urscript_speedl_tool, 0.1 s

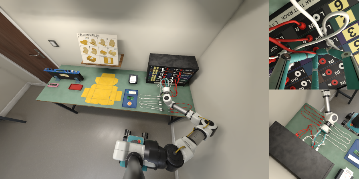R 357 867 654, 11 13 99, -49 -86 17, 2, tips 0 -2 200, 12 5 198, -3 5 202. Base. Camera 1859, 0 86 51, 100 1 0

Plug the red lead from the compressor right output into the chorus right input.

speedl(in_tool([0.000, 0.000, 0.000, 0.00, 0.00, 0.00]), a=5)
rq_move(244)
set_thumb([0.000, 0.012, -0.004])
set_index([-0.019, -0.011, -0.007])
set_middle([0.023, -0.017, -0.008])
set_base([0.000, 0.000, 0.00])
